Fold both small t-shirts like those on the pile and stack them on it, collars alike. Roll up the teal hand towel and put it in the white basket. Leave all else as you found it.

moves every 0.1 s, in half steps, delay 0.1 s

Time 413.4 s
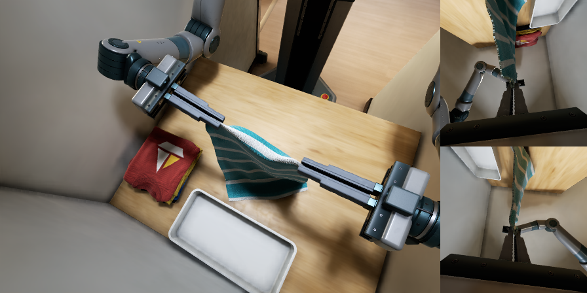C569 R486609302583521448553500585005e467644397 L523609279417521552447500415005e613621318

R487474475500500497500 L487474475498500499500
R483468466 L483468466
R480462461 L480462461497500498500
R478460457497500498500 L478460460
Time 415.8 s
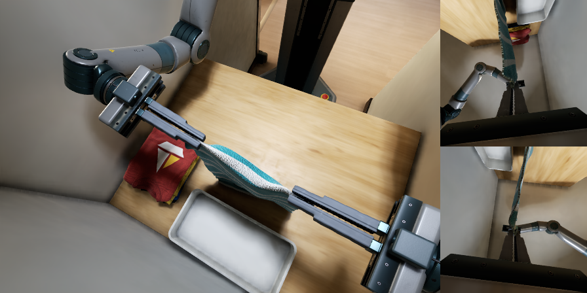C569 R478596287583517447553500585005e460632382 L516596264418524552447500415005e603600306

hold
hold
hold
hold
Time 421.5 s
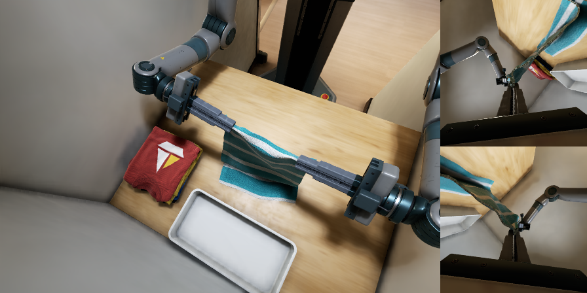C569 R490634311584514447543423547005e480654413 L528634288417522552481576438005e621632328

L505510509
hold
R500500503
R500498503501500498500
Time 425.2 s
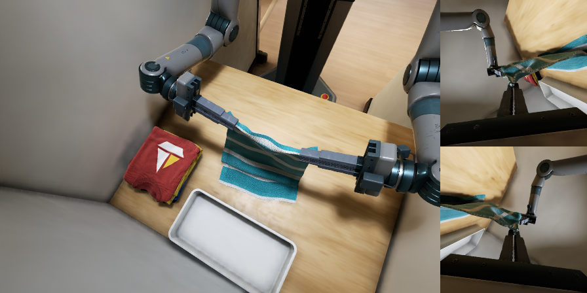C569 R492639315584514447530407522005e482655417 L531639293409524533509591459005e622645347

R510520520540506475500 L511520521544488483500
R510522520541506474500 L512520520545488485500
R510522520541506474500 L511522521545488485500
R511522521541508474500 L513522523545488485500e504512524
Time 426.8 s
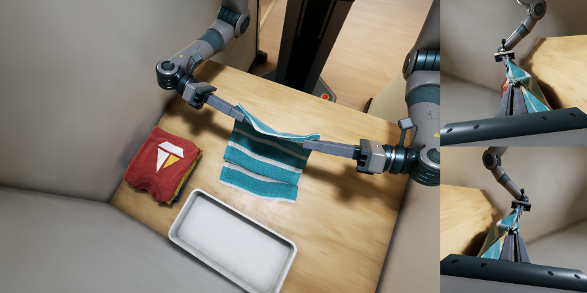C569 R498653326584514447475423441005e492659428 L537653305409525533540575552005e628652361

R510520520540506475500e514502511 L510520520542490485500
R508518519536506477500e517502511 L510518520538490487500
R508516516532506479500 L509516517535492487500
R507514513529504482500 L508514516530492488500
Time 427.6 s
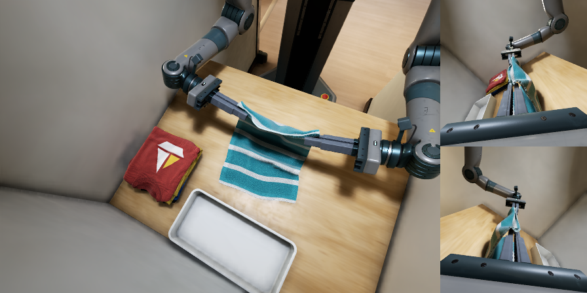C569 R500658330584514447458455421005e496659432 L540658310409524534541544580005e630653366

hold
hold
hold
hold
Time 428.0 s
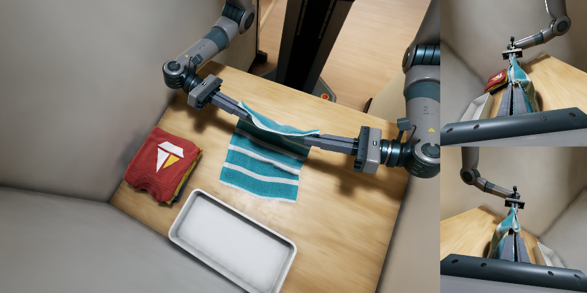C569 R500659331584514447457458420005e496659433 L540659310409524533541541582005e631654367

hold
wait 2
R500498503503500500500 L500498503503500500500
R500500503505502497500 L502500504505498497500
R501502506511502493500 L502502507511498496500
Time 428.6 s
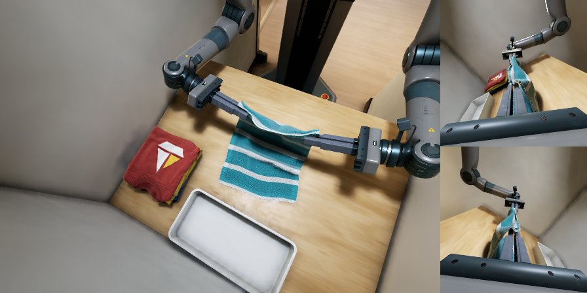C569 R500659331584514447457458420005e496659433 L540659310409524534541541582005e631654367

R504504508516502490500e490500513 L504504508516496492500
R504506511521504486500e480500522 L505506509523494493500
R506510512525504484500e480500525 L507508511529492489500
R505512514530506481500e490500523 L506512512534490489500e497504513
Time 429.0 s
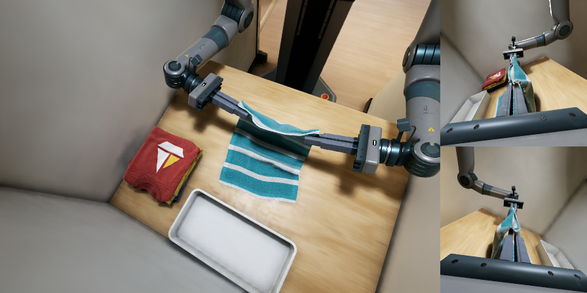C569 R501660332584514447454468418005e495659434 L540660311409524534540532586005e631654368

R506512515536506477500e500500516 L507512513540490485500e497504513
R508514516540506475500e506500512 L508514516542488485500
R508514516543506475500e510500510 L509516517544488483500
R508516516543506475500 L509516517545488482500
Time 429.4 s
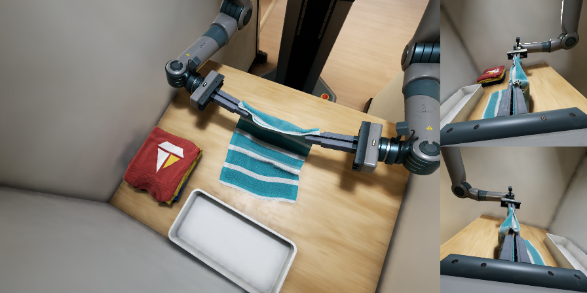C569 R502662334584514447448489415005e494659438 L541662313409524533537511592005e631655370

R508514516543508475500 L508514516545488482500
R508516516541508474500 L509514515546488483500
R508514516541508474500 L508514516546488483500
R508516519541508474500 L509516517545488485500
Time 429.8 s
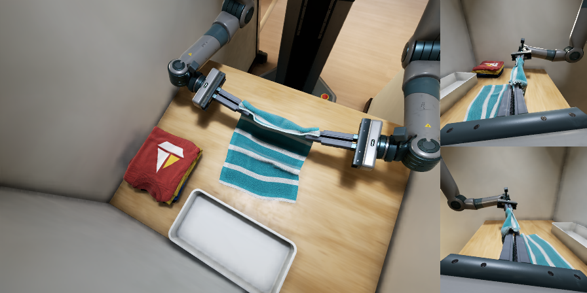C569 R503664336584515447445512417005e496660440 L542664315409524533531488594005e632655372

R508514519543506475500 L509516517545488485500
R508516519543506475500e511502509 L509516517545488485500e500504516
R508514516543506475500 L510514516546488483500e499504514
R508516516542508472500 L508516516546488483500
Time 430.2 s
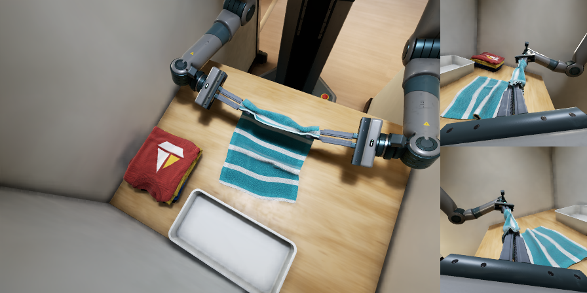C569 R504667338584515447446540426004e497660442 L544667318409524533522461589005e634656375

R508516516542508472500 L509516515545488482500
R506516518544508473500 L509516517545488482495
R506516518543508475500 L510514516545488482500
R508514516543508475500 L509514517546488483500
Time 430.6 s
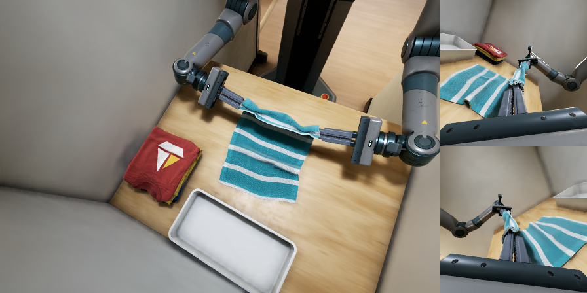C569 R505670341584515447451563440004e499660444 L545670320409524533512439578003e634656378

R508514516541508474500e514500508 L508514516546488483500
R508514516541506474500e513500505 L508516516545488485500
R508516516540506475500 L509514515544488483500
R508514516538506477500 L509514515541490486500
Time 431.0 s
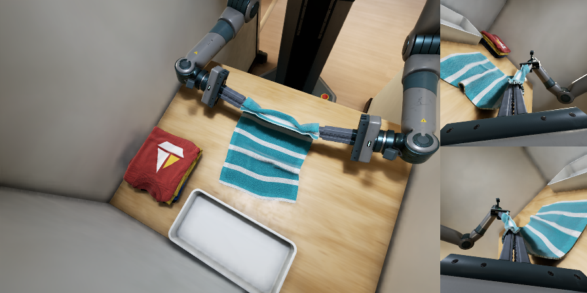C569 R506672343584515447459581458004e501660446 L546672322409524533501421561003e635656380

R506512515534506479500 L507512513538490487500e499504512
R505510514529506482500 L506510512533492487500e497504510
R504508511524504486500 L504508511526492490500
R504506508519504489500 L504506508519494492500
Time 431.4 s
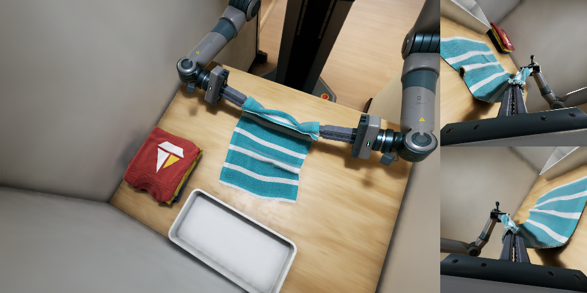C569 R507674345584516447467591475004e503660447 L547674324409524533493411544003e635657382

R502504507513502493500 L505504507515496494500
hold
R500500503
R500500503501500498500
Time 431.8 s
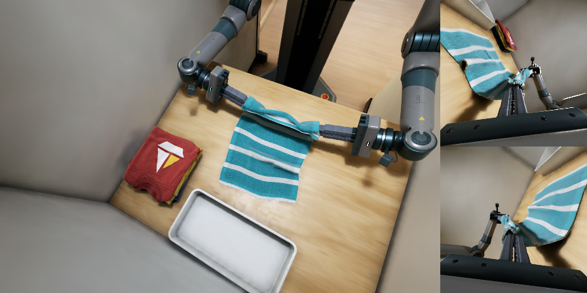C569 R507675346584516447470594481004e503660448 L548675325409524533489408538003e636657383

hold
hold
hold
R502500504 L502502504
R502504507503500502500 L502506507501500498500
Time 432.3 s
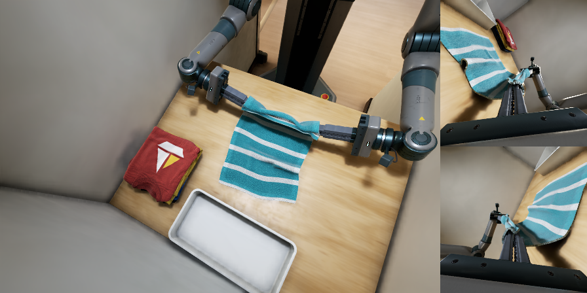C569 R507675346584516448471594482004e503660448 L548675325409524534489408537003e636657383

R506512512505502504500 L505512514501500496500
R508518519508502506500 L508518519501498493500
R512526524509502507500 L512524524502498491500
R515532530513500510500 L515532530501498488500
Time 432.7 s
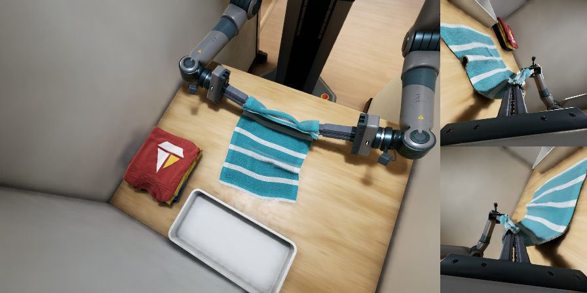C569 R508677347583519447469594485004e504660449 L549677326409526533487408537003e636657384

R517536534514500511500 L517536534503498487500
R517540536516502512500e519494530 L518540535501498486500
R517540536516502512500e522494530 L518540535502498484500
R518542535516502512500 L519542538502498484500
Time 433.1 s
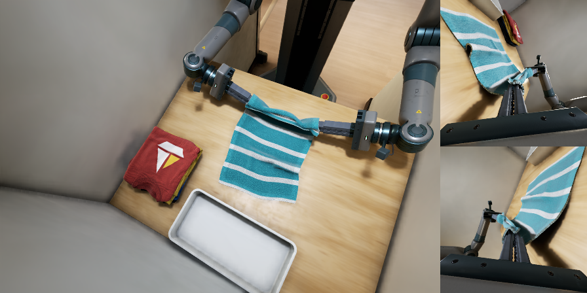C569 R511683352581527449464593492004e505659454 L551683331411532533480409536003e639657388

R518542535516502512500 L517540536502498484500
R517540534514502511500 L516540535501498486500
R515534532513502510500 L515534530501498488500
R513530528511502509500 L515530527501498488500e506500528
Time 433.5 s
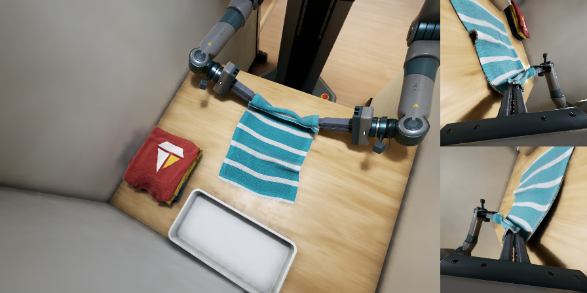C569 R513689357579536450458591499004e509658459 L553689336413538532473410535003e642657393

R511522521509502507500 L511524521
R508516516 L508516516501498493500
R505508509505500504500
L503504505
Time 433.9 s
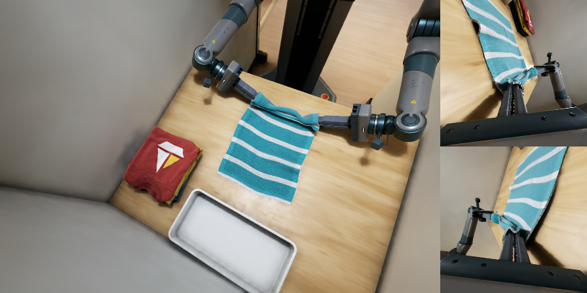C569 R515693360577541451455589504004e511657462 L555693339415542532469411534003e643657397

hold
R500500503
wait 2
R499500502500500500504 L500498503500500500510
L500500503500500500505
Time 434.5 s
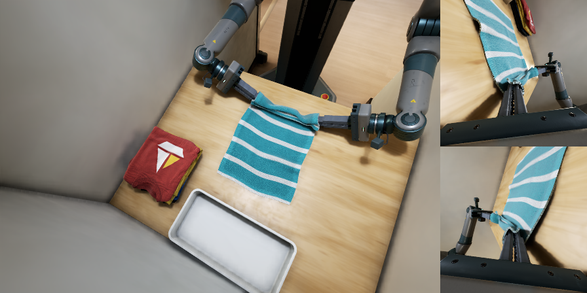C569 R515693360577542452454589505004e511657463 L555693340415542532468411534003e643657397

R499500502500500500507 L499500502500500500510
hold
hold
hold
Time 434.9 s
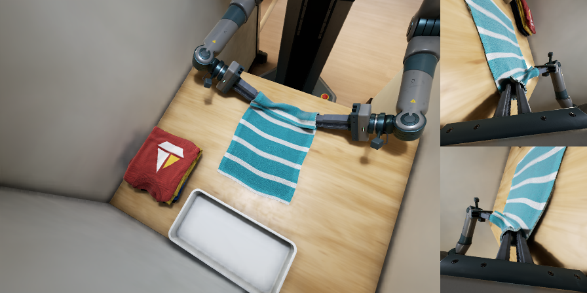C569 R515694360577542452454589505013e511657462 L555693340415542532468411534013e643657397

R502500501499500502500
R502498501496500502500 L500498503497502500500
R499498504495498503500 L504498501494502501500
R495496506496498505500 L507498498493502499500
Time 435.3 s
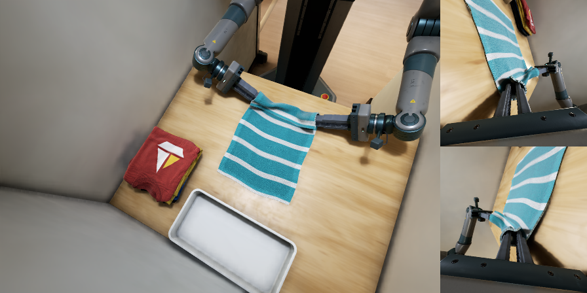C569 R515694360577543452454589505013e511657463 L555693340415542532468411534013e643657397

R488496509497496508500 L514496495491502498500
R481494511498496509500 L519494492490504497500
R476492514499496512500 L524492488489504494500
R472492516499496512500 L527490488489504494500
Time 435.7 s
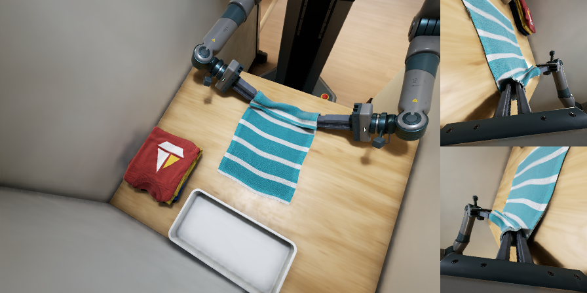C569 R514693361576544452451587502013e510657463 L557693339416544531468413538013e644657397

R472490516497496513500 L528488487488504493500
R472488516496494515500 L527486488485506493500
R473484515496494518500 L527486488485508493500
R473482515495492519500 L527484488483508492500
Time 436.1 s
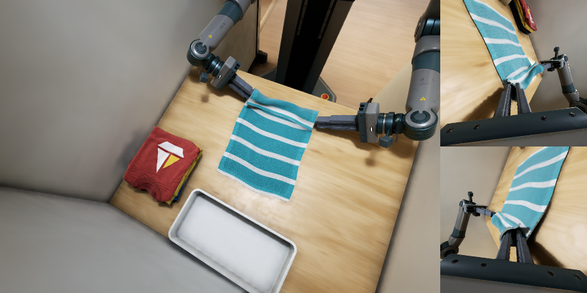C569 R510692363574549454445584500013e506657465 L561692337418549530466417544013e648655395

R476482514496492518500 L524484488485508493500
R480484512496494515500 L520484490487506495500
R487488510497496510500 L512488494490506497500
hold
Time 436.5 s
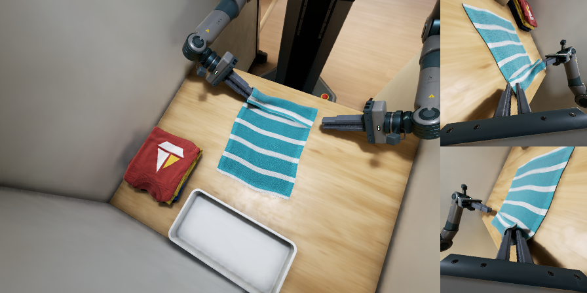C569 R506690365571554455438578496013e503656467 L564690335421554529465421551013e651654393

hold
R499498502 L502496501498500499500
hold
hold
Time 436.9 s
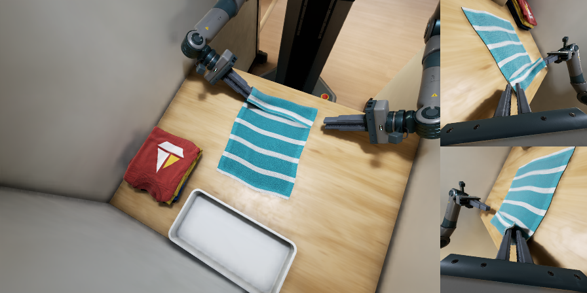C569 R505689366570556455435576495013e502656468 L566689334422556529466423554013e652654392

hold
R499498502499498502500e505504491
R490496500501496508500e509506479
R474494500502492520500e517510462
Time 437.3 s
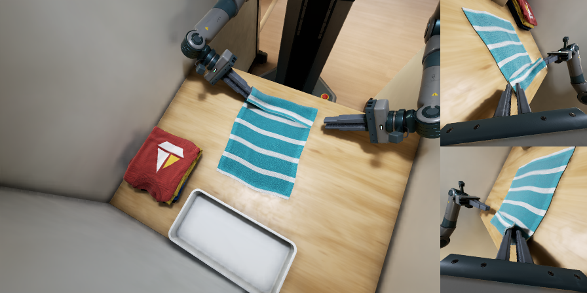C569 R505689366570556456435576494013e502656468 L566689334422556529465424555013e653654392

R454492500505490532500e523512444
R442490506508490539500e527514433
R443488508509492537500e528514435
R454490510509496527500e521510450
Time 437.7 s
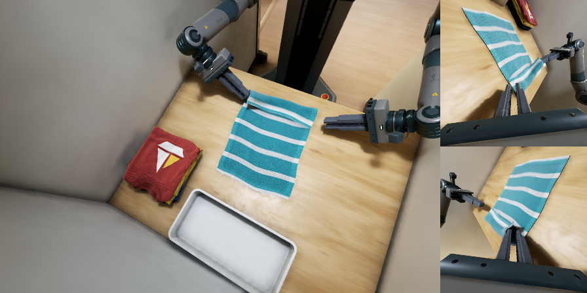C569 R498688366562567460425565493013e505658461 L566689334422556529465424554013e653654392

Re512506469
R488496506
hold
hold
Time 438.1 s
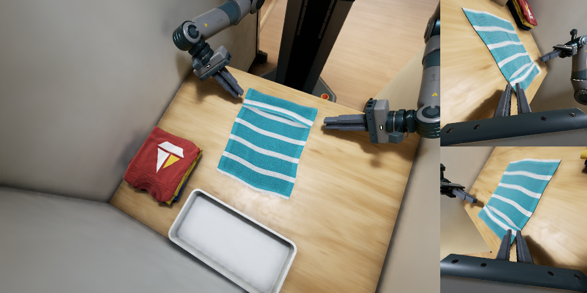C569 R494687367556574463419558494013e508659455 L566689334422556529465424554013e653654393

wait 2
R499494502e500494497 L502494501e494496501
R499480502e500480497 L500480503e494482501
R499460502e500462497 L499460502e497464500
R502442501e498450499 L499442502e500448497
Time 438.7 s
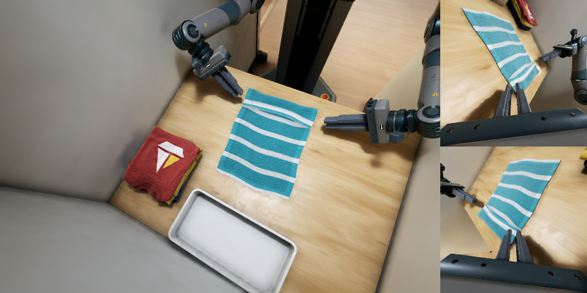C569 R494686367556574463419558494013e508658455 L566688334422556529465424554013e652653393

R502432501e497442498 L500432503e502442497
R500430503e497442498 L502432501e501440498
R500440503e500442500 L500440503e498442499
R500458503e502448501 L500458503e497450500
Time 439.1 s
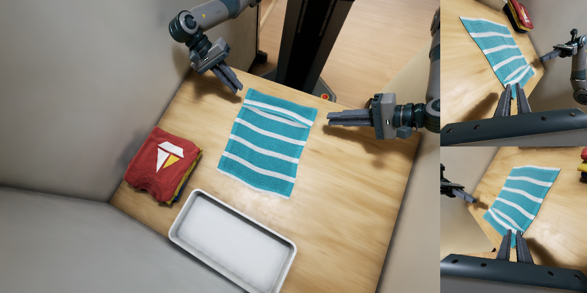C569 R494678367556574463419558494013e507650455 L566680334422556529465424555013e652645393

hold
hold
hold
hold
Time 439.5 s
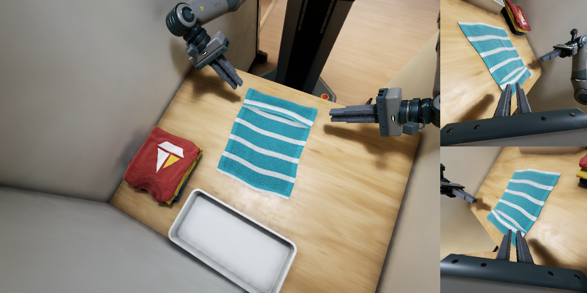C569 R494672367556574463419558494013e508644455 L566674334422556529465424554013e652639393

hold
R500496500499500502500
R502494494496498502500
R507490485489496501500
R512484471482492501500e498500499
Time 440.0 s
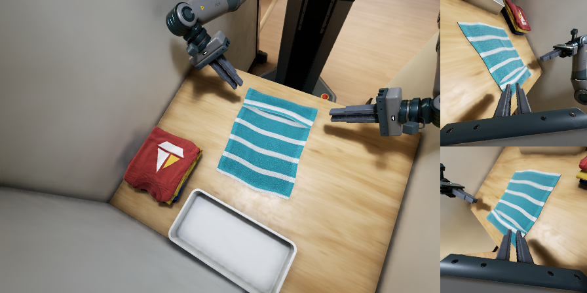C569 R494672366556574463419558493013e508644455 L566674334422556529465424554013e652639393

R519474456472490501500e497500500
R526464441460488502500e496500502
R531452428452486503500e497500500
R540440417442486503500e500500500
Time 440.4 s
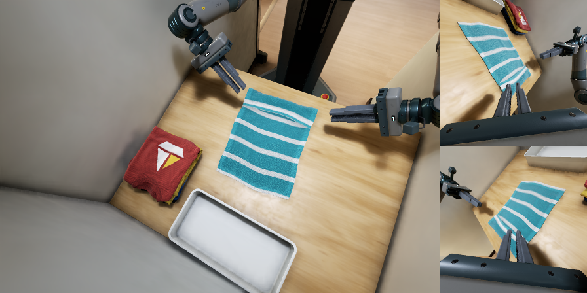C569 R497668359558568455419555480013e508644455 L566674334422556529465424554013e652639393

R543426409436486503500e498500499
R550412404429486503500e498500499
R551396403422488502500e497500500
R551382403418492501500e499500502
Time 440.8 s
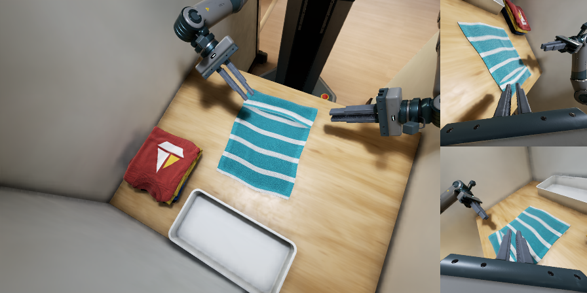C569 R503659347560555442420545460013e507644454 L566674334422556529465424554013e652639393

R548368406415498502500e499500502
R543358409413504501500e500500500
R536350419414510499500e500500500
R524346427417518496500e499498502
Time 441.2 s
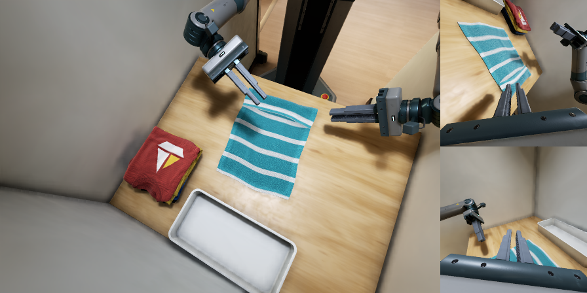C569 R510641332562527427422523442013e506644454 L566674334422556529465424554013e652639393

R512348436421524494500e500498503
R498356445427532493500e500498503
R486368453433538491500e502500501
R472384461445544490500e500500503 L499498502
